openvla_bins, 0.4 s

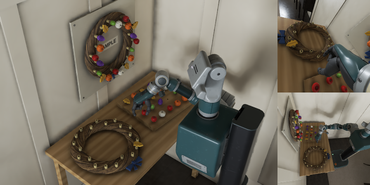R 12 110 1768, -2 85 53, -99 6 -12, 30, tips 15 16 124, 15 78 126, 6 43 74, -10 40 66, -21 39 59. Base. Camera 1317, 0 -78 -62

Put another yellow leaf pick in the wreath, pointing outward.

130 96 167 118 202 190 80 128 128 128 128 128 128 128 128 128 128 128 128 128 128 128 128 128 128
